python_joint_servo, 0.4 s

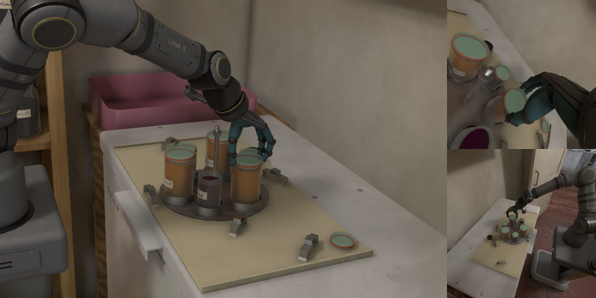R joints -118 -37 -111 110 -58 27 29, 538 -8 115, 0 0 -100, 99 16 0, 53, tips 12 7 105, 17 72 105, 3 73 105. Torso joints 553. Base. Camera 71 -927 562, 38 84 -39, 92 -39 5
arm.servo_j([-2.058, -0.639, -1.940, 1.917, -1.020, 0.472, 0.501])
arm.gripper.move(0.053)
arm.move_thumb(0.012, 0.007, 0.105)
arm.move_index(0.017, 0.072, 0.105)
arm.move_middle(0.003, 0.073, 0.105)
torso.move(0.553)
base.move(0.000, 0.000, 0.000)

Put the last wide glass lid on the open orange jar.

arm.servo_j([-2.041, -0.639, -1.918, 1.911, -1.005, 0.487, 0.483])
arm.gripper.move(0.062)
arm.move_thumb(0.012, 0.001, 0.104)
arm.move_index(0.018, 0.078, 0.105)
arm.move_middle(0.003, 0.079, 0.105)
